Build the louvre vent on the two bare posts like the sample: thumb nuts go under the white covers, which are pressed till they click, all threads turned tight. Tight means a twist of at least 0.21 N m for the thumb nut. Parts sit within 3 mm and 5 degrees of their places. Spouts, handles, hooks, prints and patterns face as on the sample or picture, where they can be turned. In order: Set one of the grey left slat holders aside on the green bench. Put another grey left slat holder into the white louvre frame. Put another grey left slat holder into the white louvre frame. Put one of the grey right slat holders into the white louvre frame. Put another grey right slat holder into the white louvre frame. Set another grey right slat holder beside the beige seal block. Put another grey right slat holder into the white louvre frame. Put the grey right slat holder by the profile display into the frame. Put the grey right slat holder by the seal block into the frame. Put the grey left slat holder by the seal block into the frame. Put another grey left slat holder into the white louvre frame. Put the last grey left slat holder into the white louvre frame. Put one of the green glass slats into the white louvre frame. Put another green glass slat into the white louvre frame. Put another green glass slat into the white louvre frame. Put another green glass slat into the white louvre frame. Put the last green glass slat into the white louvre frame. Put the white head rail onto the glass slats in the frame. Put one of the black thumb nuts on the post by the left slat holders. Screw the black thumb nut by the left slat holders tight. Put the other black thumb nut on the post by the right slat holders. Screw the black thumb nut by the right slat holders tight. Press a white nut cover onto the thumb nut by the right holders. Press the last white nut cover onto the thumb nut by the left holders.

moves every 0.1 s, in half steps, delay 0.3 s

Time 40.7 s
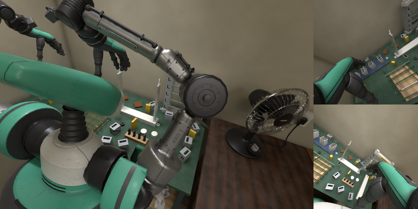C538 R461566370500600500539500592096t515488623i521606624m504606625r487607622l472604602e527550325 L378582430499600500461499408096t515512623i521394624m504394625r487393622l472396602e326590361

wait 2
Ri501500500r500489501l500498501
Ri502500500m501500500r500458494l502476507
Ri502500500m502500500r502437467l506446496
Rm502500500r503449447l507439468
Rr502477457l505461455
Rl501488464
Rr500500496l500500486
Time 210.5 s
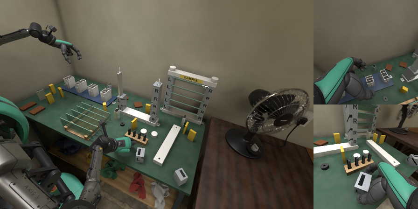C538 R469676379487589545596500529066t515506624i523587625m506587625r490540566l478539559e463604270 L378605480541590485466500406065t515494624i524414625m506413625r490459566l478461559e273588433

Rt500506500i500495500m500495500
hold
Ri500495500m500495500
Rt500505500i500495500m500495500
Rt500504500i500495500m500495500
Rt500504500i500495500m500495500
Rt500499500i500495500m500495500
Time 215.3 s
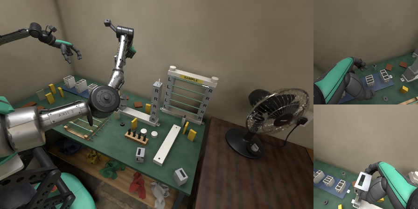C538 R454587458458589518539499592046t515516624i523577625m506577625r490542556l478542551e460584351 L378605480541590485466500406065t515494624i524414625m506413625r490459566l478461559e273588433

R500532500
R500522500
R499516497
R499512497
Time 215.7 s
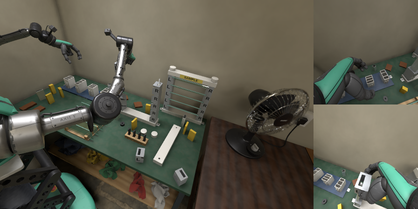C538 R454596458458589518539499592046t514516624i524577625m506577625r490543556l478542551e461590349 L378605480541590485466500406065t515494624i524414625m506413625r490459566l478461559e273588433

hold
hold
Rt504540487
R500504500
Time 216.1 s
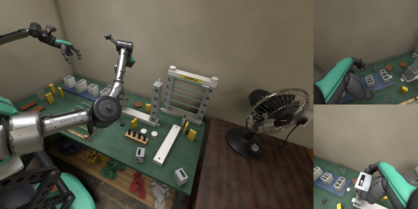C538 R454600458458589519539499592046t514516624i524577625m506577625r490543556l478542551e461592348 L378605480541590485466500406065t515494624i524414625m506413625r490459566l478461559e273588433

R500532500
R498564499
R498588499
R498598499e498542484
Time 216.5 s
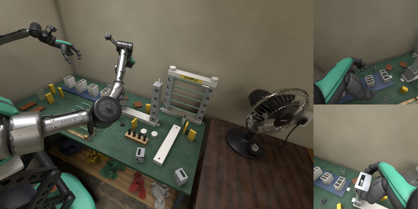C538 R454601458458589519539499592046t514516624i524577625m506577625r490543556l478542551e461592348 L378605480541590485466500406065t515494624i524414625m506413625r490459566l478461559e273588433

R498602499e497540483
R497598498t505540487
R497588498
R497572498
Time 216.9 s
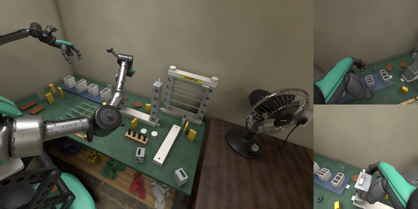C538 R454618458458589518539500592046t514516624i524577625m506577625r490543556l478542551e461601345 L378605480541590485466500406065t515494624i524414625m506413625r490459566l478461559e273588433

R497548498
R497526498
R497512498
hold
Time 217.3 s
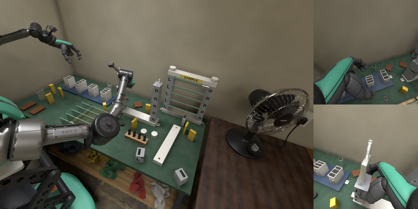C538 R454636458458589519540500592046t515516624i524577625m506577625r490543556l478542551e459608342 L378606480541590485466500406065t515494624i524414625m506413625r490459566l478461559e273588433

hold
hold
R500498500500500500500
hold
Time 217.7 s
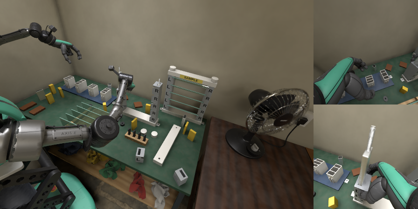C538 R454640458458589519540499592046t515516624i524577625m506577625r490543556l478542551e458610342 L378605480541590485466500406065t515494624i524414625m506413625r490459566l478461559e273588433

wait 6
Rt502529493i498485497m500486496
Rt500509499i500496499m500496499
Rt500499500i500501500m500501500
Rt500499500i500501500m500501500
Rt500499500i500502500m500501500
Rt500498500i500502500m500502500
Rt500493500i500506500m500506500r500499502l500499501
Rt500489500i500510500m500511500r500498503l501498503
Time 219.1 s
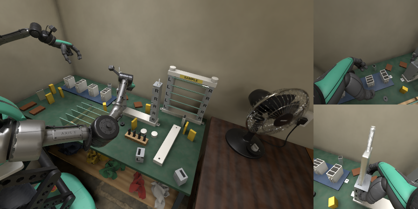C538 R454639458458589519540499592050t515514624i524579625m506579625r490543556l478542551e458610342 L378605480541590485466500406065t515494624i524414625m506413625r490459566l478461559e273588433

Rt500492500m500509500r500497504l501497504
Ri500504500m500504500r500499506l501499505
R504494498t499500500
R514470493498500499500t500501500r500500504l500500503
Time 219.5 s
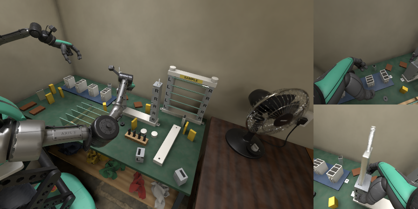C538 R454639458458589519540499592067t515506624i524587625m506587625r490541559l478540553e458610342 L378605480541590485466500406065t515494624i524414625m506413625r490459566l478461559e273588433

R527448484
R539450466500510500500r500500502l500500502
R546470452499522502500
R544502440499530502500r500500501
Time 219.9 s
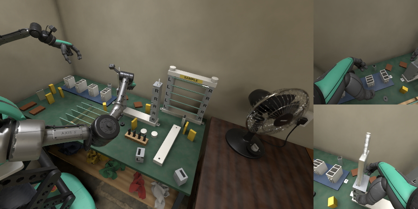C538 R456635457458589519540499592070t515504624i524589625m506589625r490540564l478539558e459609342 L378605480541590485466500406065t515494624i524414625m506413625r490459566l478461559e273588433

R537528436500534500500
R532542433500536500500
R531540434500538500500
R531536432500538500500e511512428
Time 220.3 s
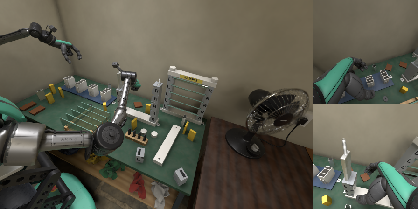C538 R465632447462589525555500584070t515505624i524589625m506589625r490540566l478539559e464608333 L378605480541590485466500406065t515494624i524414625m506413625r490459566l478461559e273588433

R529532431500538500500
R529530428499538502500
R527526427499538502500
R526522424500538500500
